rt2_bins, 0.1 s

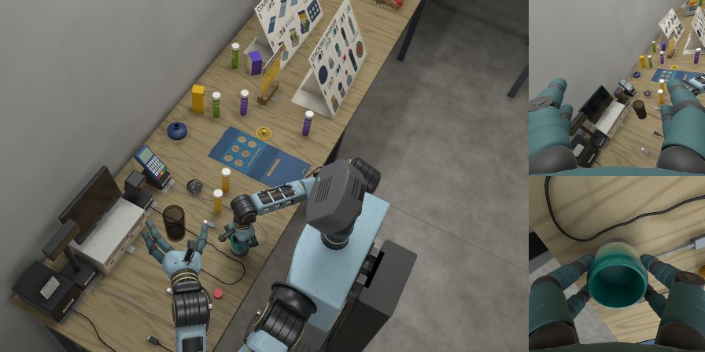R 343 -95 61, 1 1 -100, 92 -38 0, 49, tips 19 -32 130, 19 34 131, -19 33 130, -19 -32 130. L 375 191 575, 65 -71 -29, -76 -55 -35, 112, tips 19 66 131, 19 -66 131, -19 -66 131, -19 66 131. Base. Camera -11 645 1737, 20 -51 -84, -88 -48 7

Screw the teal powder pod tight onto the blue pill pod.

0 128 128 127 128 128 94 177 128 128 128 128 128 128 128 128 128 128 128 128 128 128 128 128 128 128 0 128 128 128 128 128 128 128 128 128 128 128 128 128 128 128
